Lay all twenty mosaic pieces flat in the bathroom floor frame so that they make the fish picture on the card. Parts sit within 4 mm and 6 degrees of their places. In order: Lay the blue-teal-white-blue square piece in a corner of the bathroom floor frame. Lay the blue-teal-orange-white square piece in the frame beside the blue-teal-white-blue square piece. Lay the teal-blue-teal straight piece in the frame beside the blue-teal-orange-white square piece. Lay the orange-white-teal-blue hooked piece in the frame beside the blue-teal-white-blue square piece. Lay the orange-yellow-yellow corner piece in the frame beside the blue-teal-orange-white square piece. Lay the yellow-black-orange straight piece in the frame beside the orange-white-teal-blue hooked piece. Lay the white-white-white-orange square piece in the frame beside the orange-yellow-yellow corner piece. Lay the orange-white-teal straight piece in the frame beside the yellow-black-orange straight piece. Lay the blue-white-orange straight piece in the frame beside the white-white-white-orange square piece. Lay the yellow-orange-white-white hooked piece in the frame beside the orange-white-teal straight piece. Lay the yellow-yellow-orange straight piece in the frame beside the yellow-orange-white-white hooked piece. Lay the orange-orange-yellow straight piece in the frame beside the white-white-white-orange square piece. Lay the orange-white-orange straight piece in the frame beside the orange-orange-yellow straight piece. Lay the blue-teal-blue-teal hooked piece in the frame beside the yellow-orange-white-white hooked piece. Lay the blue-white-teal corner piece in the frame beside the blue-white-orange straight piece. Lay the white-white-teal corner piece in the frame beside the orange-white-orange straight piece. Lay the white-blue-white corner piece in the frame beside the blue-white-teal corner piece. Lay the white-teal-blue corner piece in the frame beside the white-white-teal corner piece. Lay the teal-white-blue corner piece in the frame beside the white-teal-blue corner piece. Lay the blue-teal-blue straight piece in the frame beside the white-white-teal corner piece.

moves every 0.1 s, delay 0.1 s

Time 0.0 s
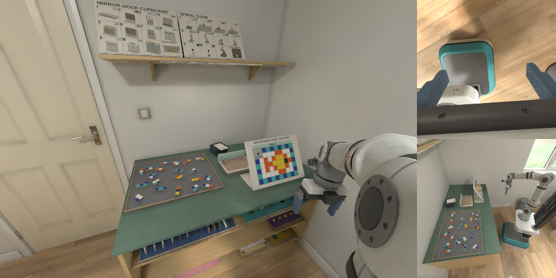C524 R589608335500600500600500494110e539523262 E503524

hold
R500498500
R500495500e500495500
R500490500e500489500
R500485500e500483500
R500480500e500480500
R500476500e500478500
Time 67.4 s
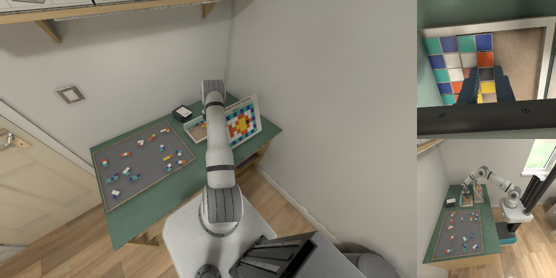C551 R498697446500600500559500419021e502579374 E464551

hold
hold
hold
R498489499
R494479496500501500526
R478472488500502500500
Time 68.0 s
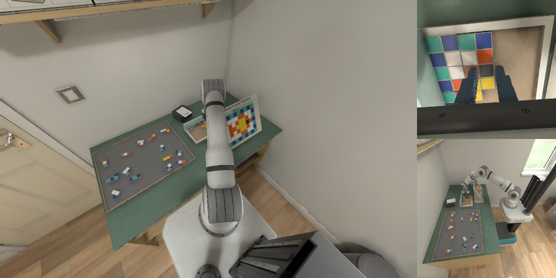C551 R497693445500600500559500419025e502575373 E464551

R461476478500504500500
R446483471500505500500
R441492468499506500500
R440498467499506500500
R440500467500507500500
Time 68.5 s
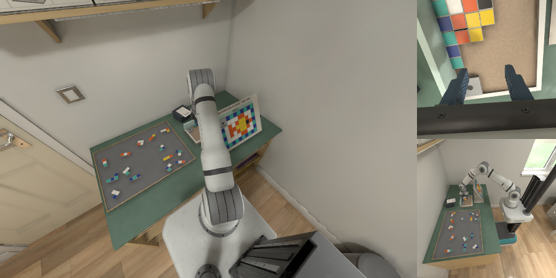C551 R471686431500600500551500414051e487564365 E464551

R440499467500507500500
R439499468500507500500
R438500472500508500500
R436500475500508501500
R435500479500508501500
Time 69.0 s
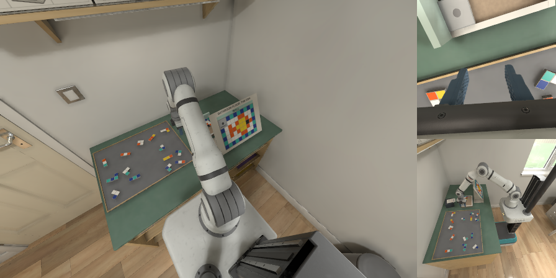C551 R440686416500600500539500408051e469561357 E464551

R434500482499508500500
R433500486499508500500
R432500489500507501500
R432500491500507501500
R432500491500507500500
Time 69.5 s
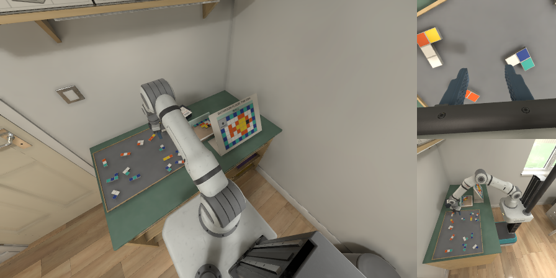C551 R405685409500600500526500404051e451571352 E464551

R433502491500506500500
R435505492501506501500
R444512493500505501500
R456518494500504501500
R474521497
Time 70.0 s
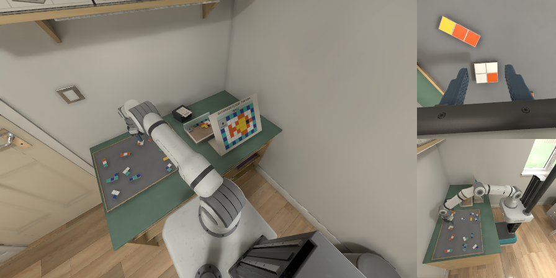C551 R375690405500600499517499401051e437592348 E464551

R488518499
R498511500
R500504500
R500500500500501500500
hold
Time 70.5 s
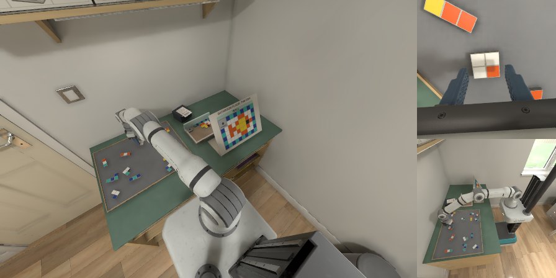C551 R372695405500600500516500401051e435599348 E464551

hold
R500505500
R500511500
R500514500
R500513500
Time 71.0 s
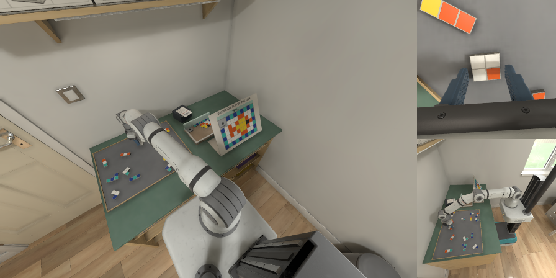C551 R372699405500600499515499401051e435602348 E464551

R500509500
R500505500
R500502500
hold
hold
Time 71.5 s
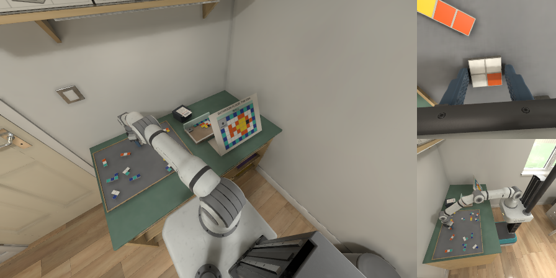C551 R372701405500600500515500401051e434604348 E464551

R500500500500500500489
hold
hold
hold
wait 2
R503489500500499500500
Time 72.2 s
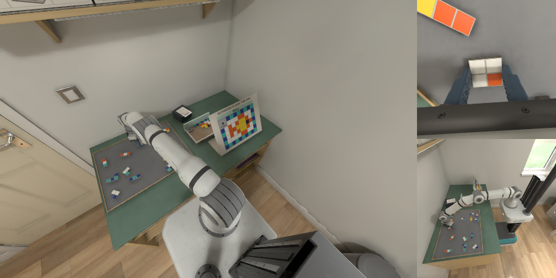C551 R372701405500600500515500401043e434605348 E464551

R510478502500496500500
R529473505500487500500
R549478508500479500500
R562486510500471500500
R568493511500467500500
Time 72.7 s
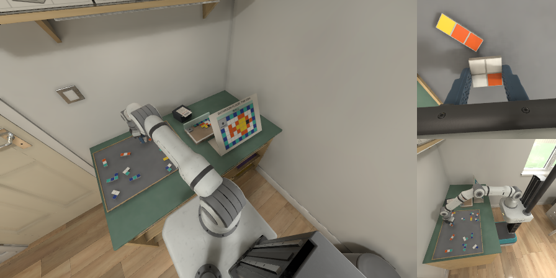C551 R386692408500600500536500407043e443583351 E464551

R570498511500463500500
R570499511500460500500
R569499511499458500500
R569499511499458499500
R569500514500457499500
